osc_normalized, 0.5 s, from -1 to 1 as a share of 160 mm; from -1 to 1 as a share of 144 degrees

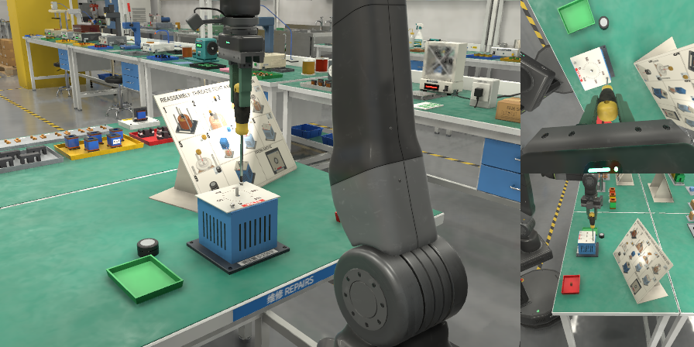R 374 -366 294, 0 -1 -100, 65 -76 1, 31. Base. Camera 86 553 469, 25 -91 -32, -96 -26 1

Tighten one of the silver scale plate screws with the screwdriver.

[0.002, -0.005, -0.001, 0.003, -0.003, -0.445, 0.61, 0.000, 0.000, 0.000]
